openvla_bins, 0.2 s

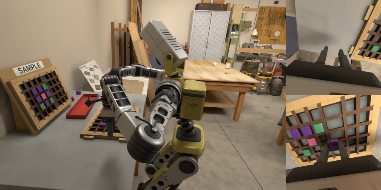R -156 69 1085, -3 93 36, 6 -35 93, 31. L -132 151 744, -3 94 35, 6 -34 94, 35. Base. Camera 536, 3 -94 -35

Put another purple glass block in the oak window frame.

121 146 112 128 129 128 0 128 128 128 128 128 128 81 128 128 128
